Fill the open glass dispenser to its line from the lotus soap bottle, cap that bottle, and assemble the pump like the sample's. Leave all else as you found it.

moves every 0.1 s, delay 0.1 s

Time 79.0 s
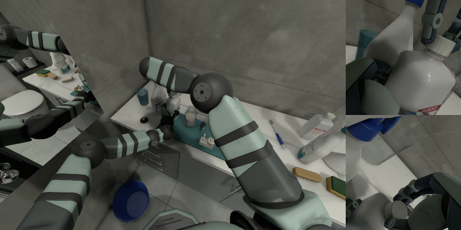C548 R502605379500600500554500584022t512521604i520555605m506557605r492535547e523544304 L501626378557527578580503440058t515496604i518424605m503425605r490425602e437593290 E488548

Rt503519494i499491497m499490496r500501500
R500499498500498500500t501506499i500497499m500497499r501500500
R500499499500497500500t500499500i500501500m500501500r501499501
R501500499500497500500
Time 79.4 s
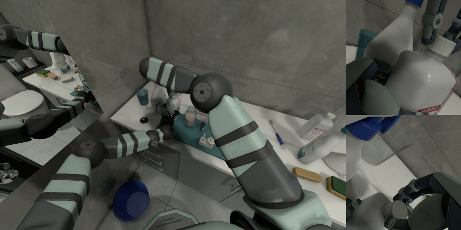C548 R502605379500600500553500585023t512521604i520556605m506557605r492536547e524544304 L501626378557527578580503440058t515496604i518425605m503425605r490425602e437593290 E488548

R501500499500496500500t500499500i499500500
R501499499500494500500t500499500i500501500m500501500
R501499499500488500500t500497500i500503500m500503500
R501500499500473500500t500494500i500507500m500506500r500499502
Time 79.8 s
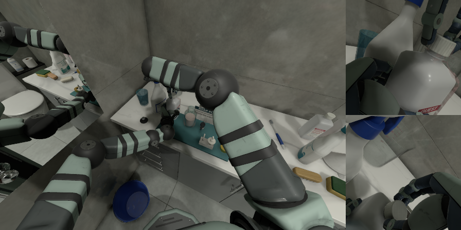C548 R502605379500600500547500588027t512519604i520558605m506559606r492535548e526542304 L501626378557527578580503440058t515496604i518424605m503425605r490425602e437593290 E488548

R501499499500459500500t500496500r500499505
R502499498499452500500i500504500m499502500
R501499499499451501500i500501500r500499505
R500500499499451501500r499500504
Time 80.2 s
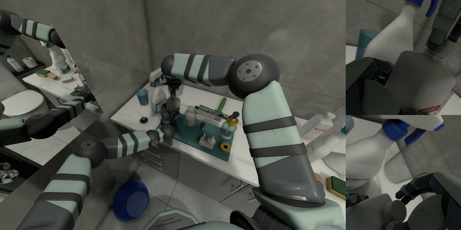C548 R502605379501600500498500600037t512514604i520564605m506564606r492534551e545534305 L501626378557527578580503440058t515495604i518424605m503425605r490425602e437593290 E488548

R499500499500452501500t500501500
R499500499500452501500
R500500499500452500500
R500500499500451500500
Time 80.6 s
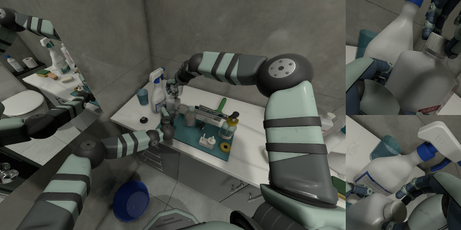C548 R502605378500600500435500576037t512515604i520564605m505564606r491534555e559536306 L500626378557527578580503440058t515495604i518424605m503425605r490425602e436593290 E488548

R499500499500452501500
R498500498500454501500
R498499497500457500500
R499499497499471500500
